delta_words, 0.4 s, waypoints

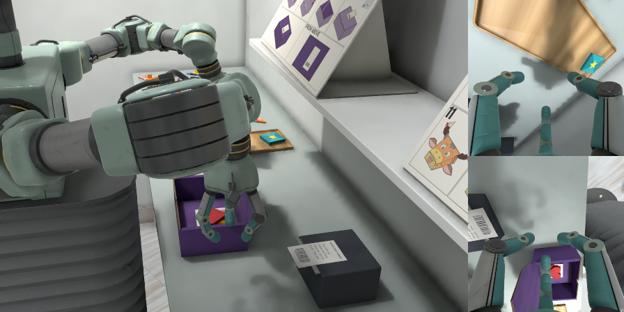R -3 507 735, 0 100 0, -89 0 46, 44, tips 0 -30 147, 26 15 147, -26 15 147. L -10 520 1241, 31 95 5, 20 -11 97, 79, tips 0 47 147, 41 -24 146, -41 -24 147. Base. Camera 1386, 0 44 90, 100 -1 0

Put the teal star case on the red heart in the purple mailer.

R right 0 open 1t500500500i500501500m500500500 L right 102 down 20 away 110 tipaway 2 ccw 7 tipright 16 open 1t500500500i500500500m500500500 B500500500
